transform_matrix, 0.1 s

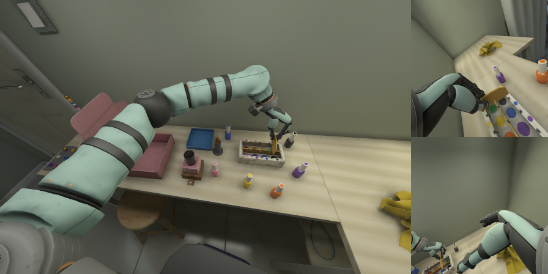R 360 -245 401, 50 56 -66, 72 -69 -4, 81, tips 13 -10 103, 18 89 104, 3 90 105. L 556 -71 101, -21 -3 -98, -15 99 0, 0, tips 13 -32 105, 19 -43 106, 4 -45 105. Base. Head 19 36. Camera 197 27 472, 60 27 -75, 32 -94 -8
right matrix: 0.484 0.721 0.495 0.360 0.458 -0.691 0.560 -0.245 0.746 -0.044 -0.665 0.401; gripper: 0.081; thumb: 0.013 -0.010 0.103; index: 0.018 0.089 0.104; middle: 0.003 0.090 0.105
left matrix: -0.965 -0.154 -0.213 0.556 -0.151 0.988 -0.032 -0.071 0.215 0.002 -0.977 0.101; gripper: 0.000; thumb: 0.013 -0.032 0.105; index: 0.019 -0.043 0.106; middle: 0.004 -0.045 0.105
base: 0.000 0.000 0.000
head: 0.340 0.630

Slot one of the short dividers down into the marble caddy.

right matrix: 0.483 0.722 0.495 0.359 0.458 -0.691 0.560 -0.244 0.746 -0.044 -0.664 0.402
left matrix: -0.967 -0.154 -0.205 0.557 -0.150 0.988 -0.034 -0.072 0.208 -0.002 -0.978 0.085; thumb: 0.015 -0.040 0.102; index: 0.017 -0.039 0.104; middle: 0.004 -0.042 0.104
head: 0.338 0.628
